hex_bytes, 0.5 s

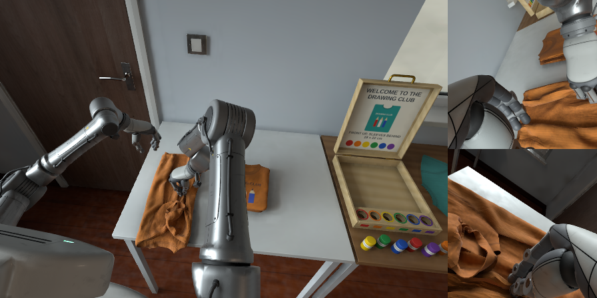R -138 841 608, 7 100 -1, -97 7 23, 0, tips 17 44 136, 27 53 135, 8 56 137, -11 52 131. L -277 699 713, 0 100 0, -87 0 -49, 32, tips 15 -26 134, 25 -75 136, 6 -75 135, -11 -75 132. Base. Camera 863, 3 70 72, 100 -4 0

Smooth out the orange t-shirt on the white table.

8057EA7B382D8197FDFFF80080080080481380F800800800800800800800800800800800800B02800800800800800800800800800800800800800800800
